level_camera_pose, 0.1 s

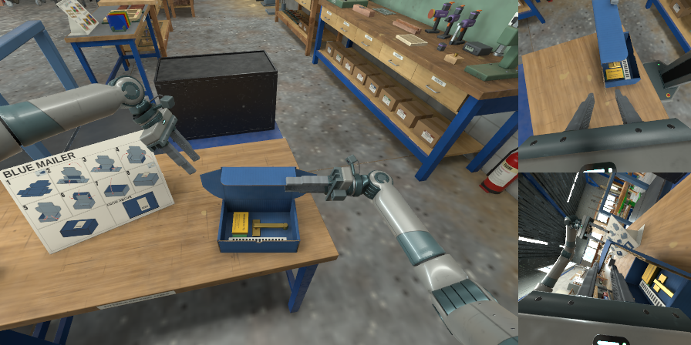R 91 536 466, -100 0 1, 0 98 22, 30. L -205 512 532, 47 88 -5, -1 -5 -100, 50. Base. Head 0 46. Camera 767, 0 72 69, 100 0 0
R523634367400500501500598522030 L449628383547588495499495400050 B500500500 E500500

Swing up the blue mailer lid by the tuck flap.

R529629367400500501499598482033
